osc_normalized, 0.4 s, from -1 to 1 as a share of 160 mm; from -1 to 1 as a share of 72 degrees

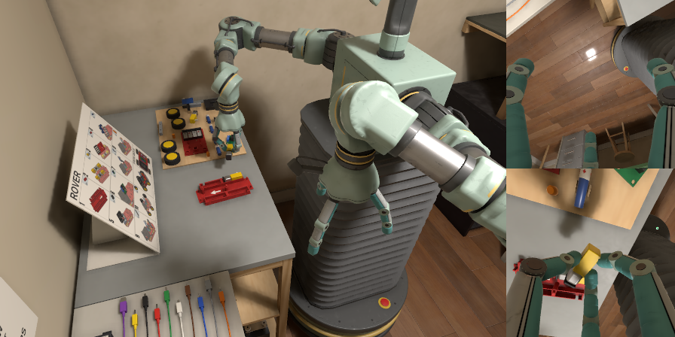R 413 -191 81, 0 0 -100, -96 27 0, 18, tips 0 -22 146, 14 9 145, -11 7 144. L 333 369 313, 0 0 -100, 0 -100 0, 142, tips 0 82 147, 71 -41 147, -71 -41 147. Base. Camera 596 734 825, -20 -72 -67, -96 28 -2

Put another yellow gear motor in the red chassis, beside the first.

[0.037, 0.535, 0.003, -0.004, 0.001, -0.576, 0.95, 0.000, 0.000, 0.000, 0.006, -0.008, -0.001, -0.015, -0.002, 0.006, 0.000, 0.002, -0.001, 0.000, 0.000, 0.000, -1.00, 0.000, 0.000, 0.000, 0.000, 0.000, 0.000, 0.000, 0.000, 0.000, 0.000, 0.000, 0.000]
